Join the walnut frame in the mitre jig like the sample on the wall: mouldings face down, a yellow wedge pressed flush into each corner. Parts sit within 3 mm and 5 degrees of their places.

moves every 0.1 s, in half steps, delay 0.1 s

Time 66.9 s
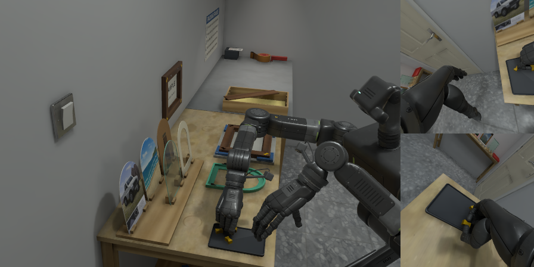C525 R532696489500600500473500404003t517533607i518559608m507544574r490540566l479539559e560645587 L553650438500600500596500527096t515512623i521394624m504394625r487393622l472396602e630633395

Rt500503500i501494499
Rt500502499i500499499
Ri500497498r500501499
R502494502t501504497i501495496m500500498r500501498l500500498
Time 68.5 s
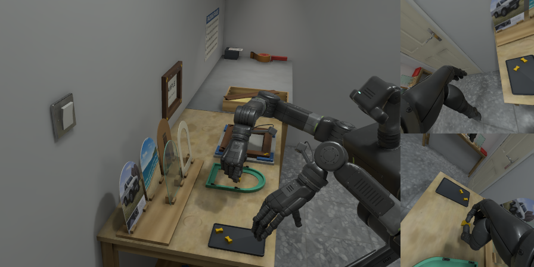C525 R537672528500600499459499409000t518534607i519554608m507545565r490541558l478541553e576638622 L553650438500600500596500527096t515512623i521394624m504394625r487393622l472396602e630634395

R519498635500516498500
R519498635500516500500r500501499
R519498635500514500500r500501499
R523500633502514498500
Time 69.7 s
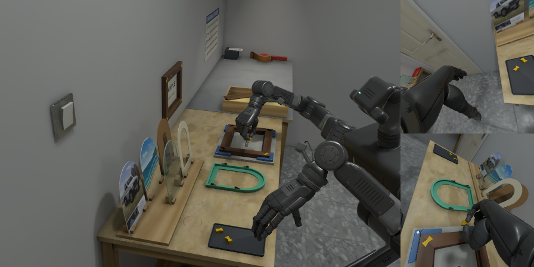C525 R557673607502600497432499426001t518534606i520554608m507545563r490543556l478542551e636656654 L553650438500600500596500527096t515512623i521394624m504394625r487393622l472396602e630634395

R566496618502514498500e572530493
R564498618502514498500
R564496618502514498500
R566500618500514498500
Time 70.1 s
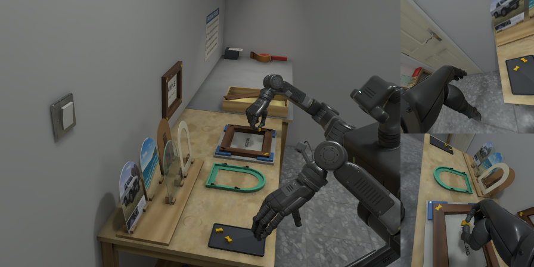C525 R570672632502600496425499434001t518534606i520554608m507545563r490543556l478542551e652663652 L553649438500600500596500527096t515512623i521394624m504394625r487393622l472396602e630633395

R564500618500514498500
R562508614502514498500e530506492
R557532600502512498500e527514490 L502498498
R545556577502510500500
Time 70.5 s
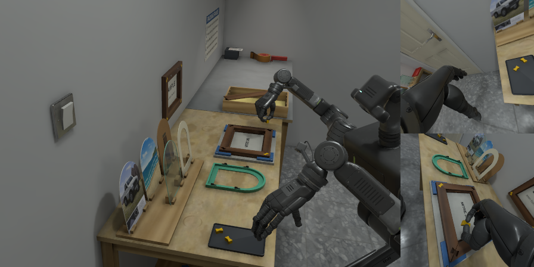C525 R583674656503600495419499442001t518534606i520554608m507545563r490543556l478542551e661664650 L553650438500600500596500527096t515512623i521394624m504394625r487393622l472396602e630633395

R525564544
R509558517
R500534500
R500512498
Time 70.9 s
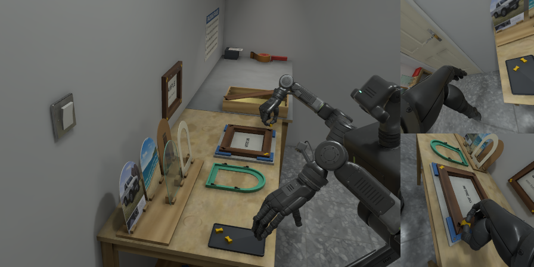C525 R589686667503600495416500446001t518534606i520554608m507545563r490543556l478542551e666668648 L553650438500600500596500527096t515512623i521394624m504394625r487393622l472396602e630633395

hold
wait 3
R502496496
hold
hold
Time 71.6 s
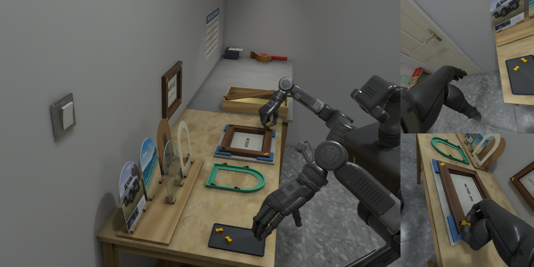C525 R589687667503600496416500446001t518534606i520554608m507545563r490543556l478542551e666669648 L553650438500600500596500527096t515512623i521394624m504394625r487393622l472396602e630633395

hold
R502500498502506500500
R502502496502510500500
R502504496502508500500
hold
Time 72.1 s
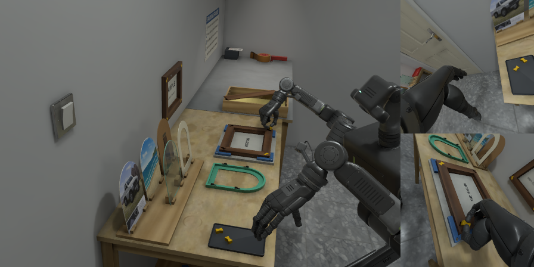C525 R589688666503600497414500449001t518534606i520554608m507545563r490543556l478542551e668669647 L553650438500600500596500527096t515512623i521394624m504394625r487393622l472396602e630633395

R500502500
R500502500
R500504498
R502504498
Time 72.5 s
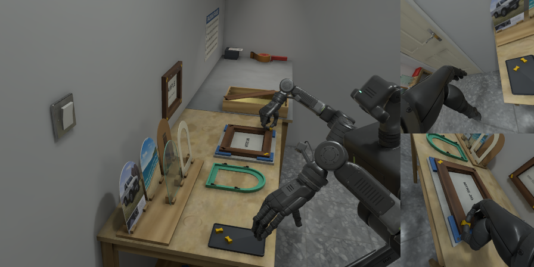C525 R589689666503600497414501450001t518534606i520554608m507545563r490543556l478542551e668669647 L553650438500600500596500527096t515512623i521394624m504394625r487393622l472396602e630633395

R502504498
R502504498
Rt501506497m500500499
hold
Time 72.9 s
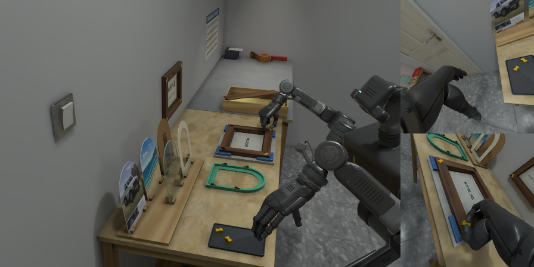C525 R589690666503600497414501450001t518534606i520554608m507545563r490543556l478542551e668670647 L553650438500600500596500527096t515512623i521394624m504394625r487393622l472396602e630633395

hold
Rt501503498i500497498
R500500500t499500500i500499500m500500501
Rt500499500i500501500
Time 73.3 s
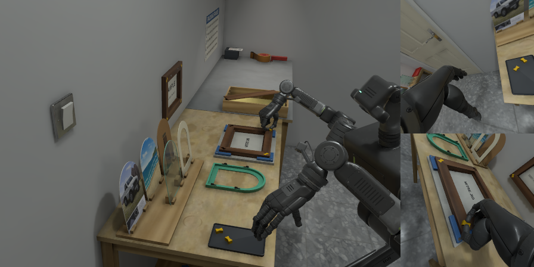C525 R589690666503600497414501450001t518534607i520554608m507545562r490543556l478542551e669670647 L553650438500600500596500527096t515512623i521394624m504394625r487393622l472396602e630633395

R502496500t500498500i500502500
R506488500502500496500t500497500i500503500
R510482503504500494500t500493500i499510500m500499505r500498504l500498504
R515484509507500487500i498510500m500498507r500499504l500499503
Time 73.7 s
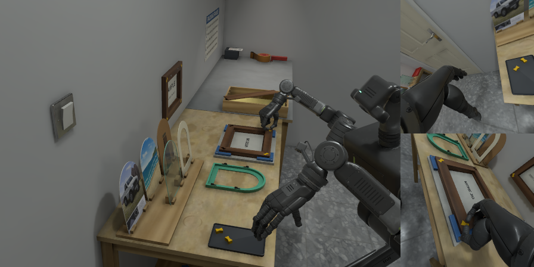C525 R590690667504600497414502450005t518532607i520557608m507545563r490543556l478542551e668669647 L553650438500600500596500527096t515512623i521394624m504394625r487393622l472396602e630633395

R521494513509500485500t500498500m500498508r500498507l501498506
R517504511507500487500m499500506l501500503
R510512505504500494500r500500503l500500503e498504500
R504518502r500500502l500500502
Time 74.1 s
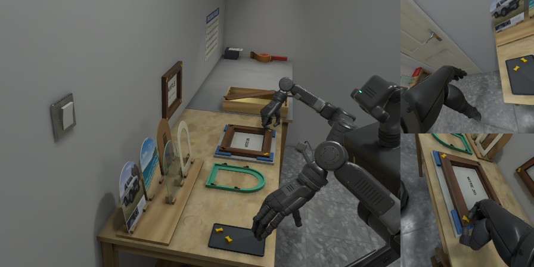C525 R593689669512599502414512450012t518528607i518566608m506543573r490541563l479540557e668666648 L553650438500600500596500527096t515512623i521394624m504394625r487393622l472396602e630633395

R502518500i500500499m500500501r500500502
R504514498
Rr500500502l501500501
Ri499501503
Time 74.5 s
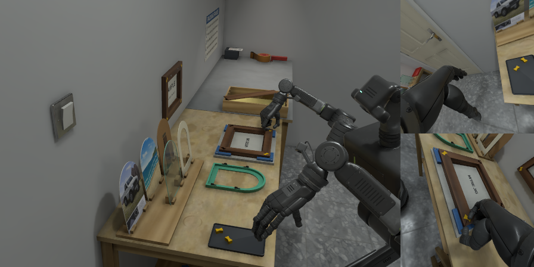C525 R593691669512599502414512450011t518528607i518565605m506543574r490541565l478540558e668667648 L553650438500600500596500527096t515512623i521394624m504394625r487393622l472396602e630633395

hold
Ri499502504l500499501
R504502500i499502504
R504492500i499503505
R504476500
R502454500
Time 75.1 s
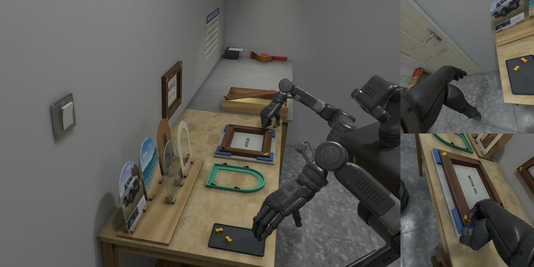C525 R593690669512599502414512450011t518528607i517565608m506543574r490541566l479539560e668667648 L553650438500600500596500527096t515512623i521394624m504394625r487393622l472396602e630633395

R493432484i500500499
R481418459i500499498e487458511
R463426428e483458511
R447450401500500502500i500499499
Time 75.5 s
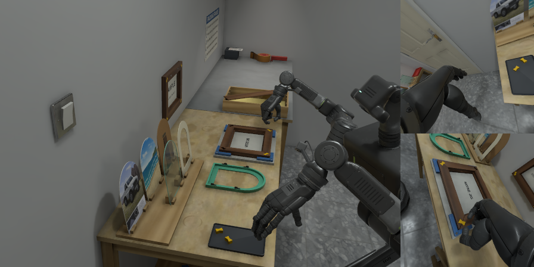C525 R592679666513599502414512450012t518528607i517567609m506543574r490541566l479539560e666662649 L553650438500600500596500527096t515512623i521394624m504394625r487393622l472396602e630633395

R438474384i500499499
R438490378
R436498378498500502500
R435498376498498504500e445490512
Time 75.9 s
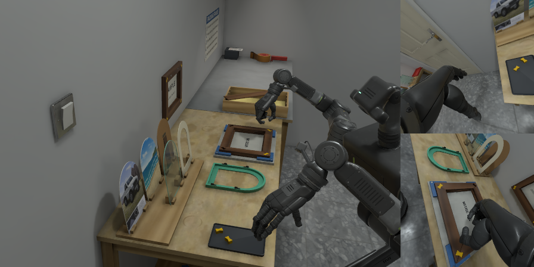C525 R580672645512599503414512450012t518528607i517566608m506543574r490541566l479539560e661657651 L553650438500600500596500527096t515512623i521394624m504394625r487393622l472396602e630634395

R435498376e433488513
R435498376498500504500e425486511
R436498378e412482508
R438500378498500504500
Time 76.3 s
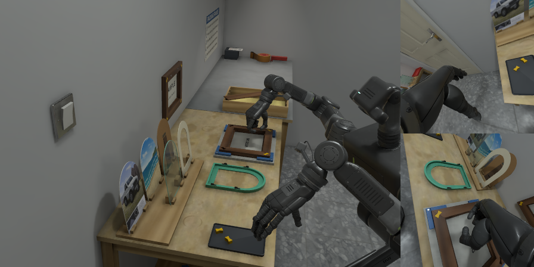C525 R567672620510599503414510449011t518528607i517566608m506543574r490541566l479539560e648655654 L553649438500600500596500527096t515512623i521394624m504394625r487393622l472396602e630634395

R438498378
R438496378498500504500
R442496378
R445496373498500504500
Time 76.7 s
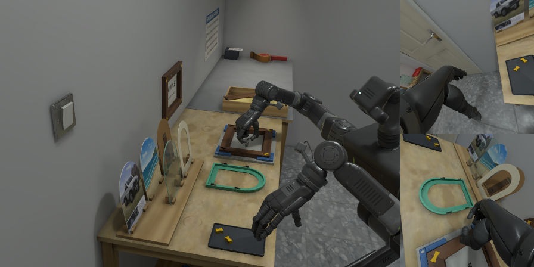C525 R553672595509600502414508449011t518528607i517566608m506543574r490541566l479539560e626650653 L553650438500600500596500527096t515512623i521394624m504394625r487393622l472396602e630634395

R453498371
R461498370498500504500
R469498366498500504500e385482434
R475496365e391480423
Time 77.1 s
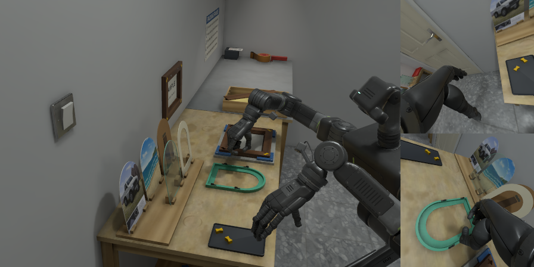C525 R543673569507600501414507449011t518528607i517566608m506543574r490541566l479539560e601648644 L553650438500600500596500527096t515512623i521394624m504394625r487393622l472396602e630634395

R479496365500500504500e396480413
R481498363500500504500e401484403
R481498365498500504500e413484398
R481498365498500504500e420486389
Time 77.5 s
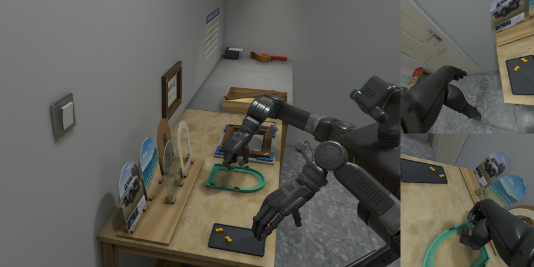C525 R538672542505600501414505449011t518528607i517566608m506543574r490541566l479539560e580644627 L553650438500600500596500527096t515512623i521394624m504394625r487393622l472396602e630633395

R481498363498500504500e430486383
R481498365e442486380
R481496363498500504500
R481498367498500504500
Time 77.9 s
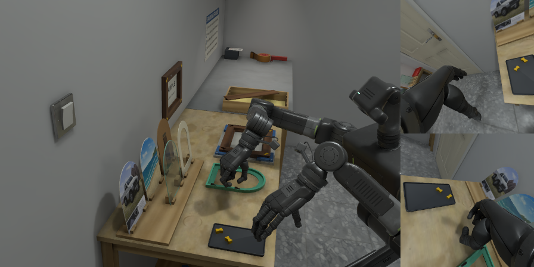C525 R533672514504600501414503449011t518528607i517566608m506543574r490541566l479539560e565640603 L553650438500600500596500527096t515512623i521394624m504394625r487393622l472396602e630634395

R481508369498498504500
R481524371498498504500e484504377
R485552393498500504500
R489582429
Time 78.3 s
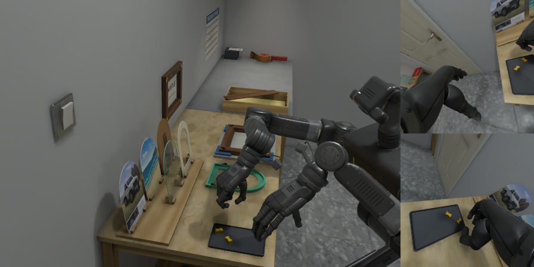C525 R529675487502600501414502448011t518528607i517566608m506543574r490541566l479539560e559640577 L553650437500600500596500527096t515512623i521394624m504394625r487393622l472396602e630633395

R494594464
R497584490
R500554500
R502524504
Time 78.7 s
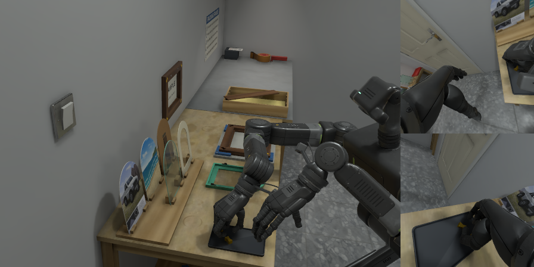C525 R528692476501600500414501449011t518528607i517566608m506543574r490541566l479539560e559648568 L553650437500600500596500527096t515512623i521394624m504394625r487393622l472396602e630633395

hold
hold
R500498502
Rt500502500i501497500
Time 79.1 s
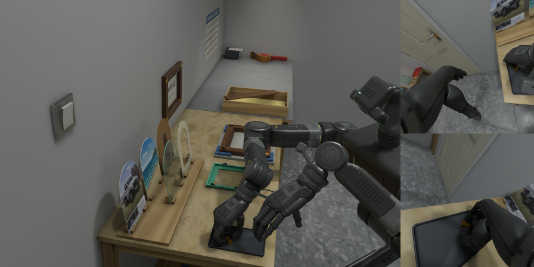C525 R528695476500600500414500449011t518528607i517566608m506543574r490541566l479539560e559650568 L553650437500600500596500527096t515512623i521394624m504394625r487393622l472396602e630633395

R500502502t500505500i501495500
R502508504i501495500
Ri500495500
Ri500495500
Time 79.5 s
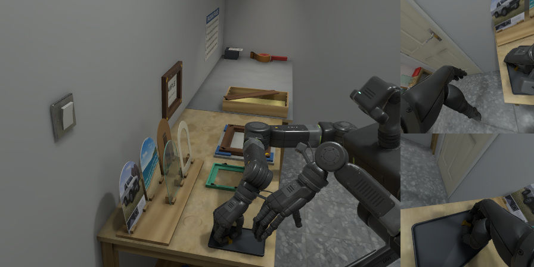C525 R528696476500600500414500449005t518533607i518561608m506543574r490541566l479539560e559651568 L553650437500600500596500527096t515512623i521394624m504394625r487393622l472396602e630633395

Rt499501500i500495500
Rt500502500i501495500
Rt500503500i501495500
Rt500504500i501495500
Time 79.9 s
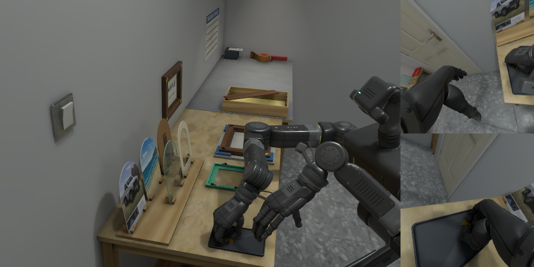C525 R528696476500600500414500449000t517534607i519556608m506543574r490541566l479539560e558651568 L553650437500600500596500527096t515512623i521394624m504394625r487393622l472396602e630633395

Rt500501498i500498498r500500499
R500496502t500503497i500496497m500500498r500500498l500501498e500492498
R502474502t501506495i501494495m500500497r500500497l501500497
R502444504t501506497i501495497m500500497r500500497l501501497
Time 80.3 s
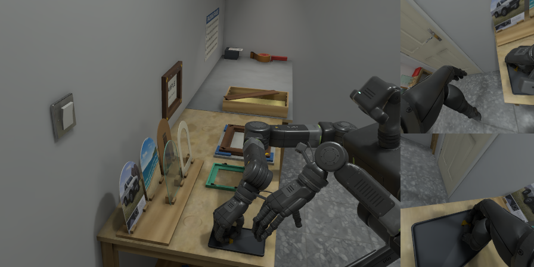C525 R528696476500600500414500449000t517534606i519554608m506543573r490541565l478539559e558650568 L553650437500600500596500527096t515512623i521394624m504394625r487393622l472396602e630634395

R503412516t501505498i501495498m500500497r500500497l501501497
R500398536t501503499i501497499m500500497r500500497
R501406572m500500497r500500497l500500498e504458560
R503432608m500500497l500500498e509472598
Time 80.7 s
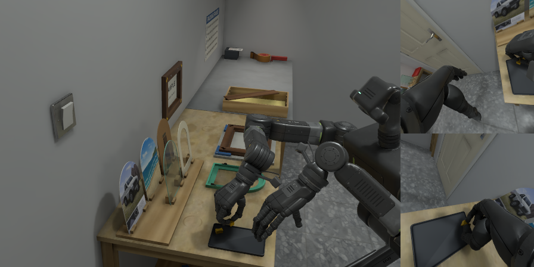C525 R528679481500600500414500449000t518534607i519554608m506544569r490541561l479540555e559643571 L553650437500600500596500527096t515512623i521394624m504394625r487393622l472396602e630633395

R505464632498498498500t500504498i500496498m500501498r500501498e516492621
R504484642t500505498l500501499e527506632
R504498644i500495497m500501498r500501498l500501499
R506500642t500506497i501495497m500500498l500501498
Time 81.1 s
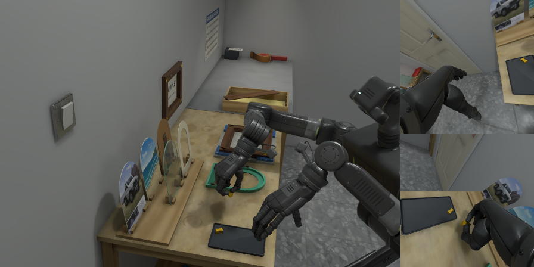C525 R528672507500600499415500448000t518534607i519554609m506544566r490541559l479541553e562640594 L553650438500600500596500527096t515512623i521394624m504394625r487393622l472396602e630633395

R506500642500500498500t501507497i502494497m500500497r499501498
R506498640t501507496i502493496
R504498640i501493496r500501498e576516609
R504498640500498498500t501505498i500495497l500500499e583510599
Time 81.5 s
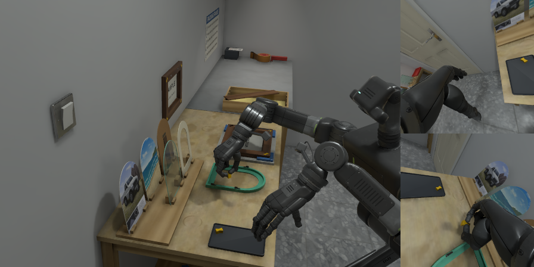C525 R529672535501600498415500448000t518535607i520554609m506544563r490542557l478541552e573644619 L553650438500600500596500527096t515512623i521394624m504394625r487393622l472396602e630633395

R506498640t501503499i500497498m500500501r500501500l501500500
R506498640m500500502r500500501l500500501
R505500638498500498500t500503498m500500503r500499502l500499502
R503498638r500499502l500499502
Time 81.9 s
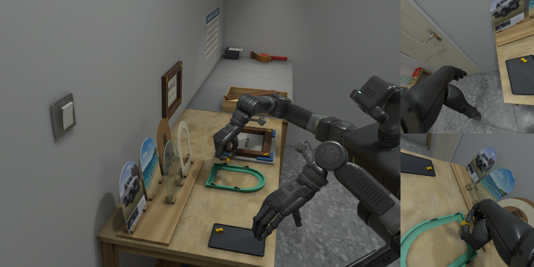C525 R530673564502600498415500447000t518534607i519554609m506544564r490543557l478541552e591647637 L553650438500600500596500527096t515512623i521394624m504394625r487393622l472396602e630633395

R504496640
R506496640500498500500
R505502638
R505510636
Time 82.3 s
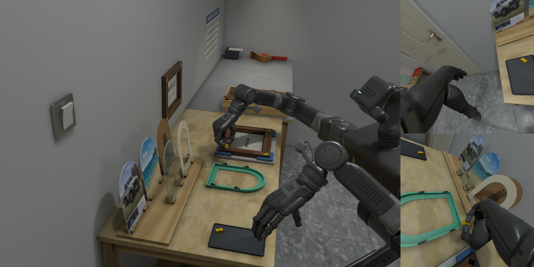C525 R530673592502600496415500447000t518534607i520554609m506544566r490542559l478540553e609649648 L553650438500600500596500527096t515512623i521394624m504394625r487393622l472396602e630633395

R504532618500500498500i500496498
R505554596i500497498
R504564556t500504498i500496497e529506510
R503558522t500505498m500500499r500500499e516508505
